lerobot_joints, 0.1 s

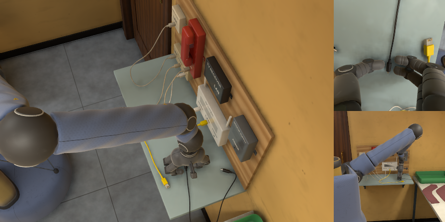R joints 21 123 -56 103 -49 26 -48, 354 -886 2, 6 6 -100, -75 66 -1, 21, tips 0 -23 158, 15 21 159, -15 21 160. Torso joints 567. Base. Camera -102 -1177 1238, 41 34 -85, 64 -77 0
{"j1.pos": 21.0, "j2.pos": 122.5, "j3.pos": -55.6, "j4.pos": 103.4, "j5.pos": -49.3, "j6.pos": 25.7, "j7.pos": -47.6, "grip.pos": 14, "thumb_x.pos": 0.0, "thumb_y.pos": -22.7, "thumb_z.pos": 158.3, "index_x.pos": 15.2, "index_y.pos": 20.9, "index_z.pos": 158.7, "middle_x.pos": -15.2, "middle_y.pos": 21.3, "middle_z.pos": 160.0, "t1.pos": 566.9, "forward.pos": 0.0, "left.pos": 0.0, "turn_left.pos": 0.0}

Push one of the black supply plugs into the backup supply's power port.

{"j1.pos": 21.0, "j2.pos": 122.3, "j3.pos": -55.8, "j4.pos": 103.3, "j5.pos": -49.1, "j6.pos": 25.6, "j7.pos": -47.7, "grip.pos": 15, "thumb_x.pos": 0.0, "thumb_y.pos": -22.9, "thumb_z.pos": 158.4, "index_x.pos": 15.2, "index_y.pos": 21.4, "index_z.pos": 160.1, "middle_x.pos": -15.2, "middle_y.pos": 21.1, "middle_z.pos": 159.9, "t1.pos": 566.6, "forward.pos": 0.0, "left.pos": 0.0, "turn_left.pos": 0.0}
